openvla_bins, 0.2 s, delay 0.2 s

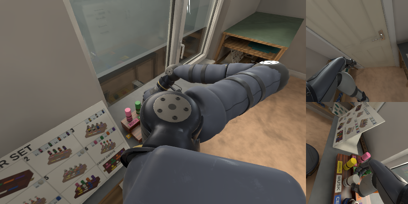R -7 40 686, 0 69 72, -96 20 -20, 20, tips 15 28 124, 24 64 125, 5 62 125, -10 42 56, -22 42 51. L -452 324 -103, 0 69 72, 97 16 -16, 96, tips 15 12 123, 21 -106 124, 4 -106 125, -13 -107 122, -28 -104 102. Base. Head -77 46. Camera 626, 0 -69 -72

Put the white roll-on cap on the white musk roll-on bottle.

128 127 127 128 128 128 64 127 120 130 129 133 129 128 132 129 128 128 128 128 128 128 128 128 128 128 128 128 255 128 128 128 128 128 128 128 128 128 128 128 128 128 128 128 128 128 128 128 128
